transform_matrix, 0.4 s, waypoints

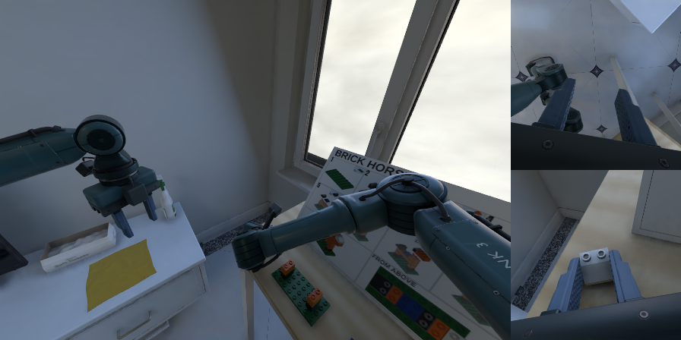R 507 -35 20, 76 -30 -58, -37 -93 0, 31. L 397 282 153, 0 0 -100, 90 -43 0, 46. Base. Camera 120 4 448, 88 4 -48, 4 -100 0
right matrix: 0.536 -0.369 0.759 0.507 -0.215 -0.929 -0.300 -0.035 0.816 -0.002 -0.578 0.020; gripper: 0.031
left matrix: 0.432 0.902 -0.004 0.397 0.902 -0.432 0.002 0.282 0.000 -0.005 -1.000 0.153; gripper: 0.046
base: 0.000 0.000 0.000

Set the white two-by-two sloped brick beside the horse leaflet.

right matrix: 0.536 -0.370 0.759 0.507 -0.215 -0.929 -0.301 -0.035 0.816 -0.002 -0.578 0.018; gripper: 0.000
